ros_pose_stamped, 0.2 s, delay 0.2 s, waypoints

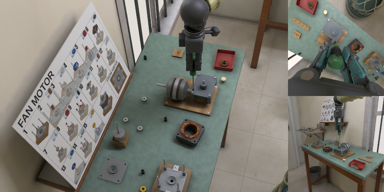R 680 -71 254, 1 -1 -100, -31 95 -1, 31. Camera 446 786 1278, 27 -53 -80, -93 -34 -9
pose: {position: {x: 0.6802, y: -0.0715, z: 0.2537}, orientation: {x: -0.154, y: 0.988, z: -0.004, w: 0.004}}
gripper: {position: 0.0309}

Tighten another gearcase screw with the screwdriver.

pose: {position: {x: 0.6804, y: -0.0719, z: 0.2537}, orientation: {x: -0.534, y: 0.846, z: -0.002, w: 0.005}}
gripper: {position: 0.0200}
